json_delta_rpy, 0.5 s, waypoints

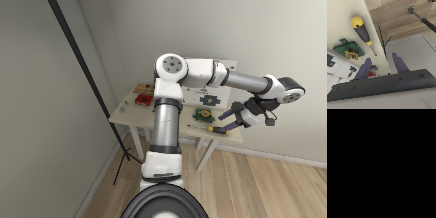R 581 -255 116, 12 51 -85, -97 23 0, 60. Base. Head 1 42. Camera 253 2 496, 74 1 -67, 2 -100 0

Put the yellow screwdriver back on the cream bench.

{"arm": {"position": {"x": -29.2, "y": 23.1, "z": 42.0}, "rotation": {"roll": 0.3, "pitch": 0.2, "yaw": 0.2}}, "base": {"forward": 0.1, "left": 0.1, "turn_left": 0.0}}
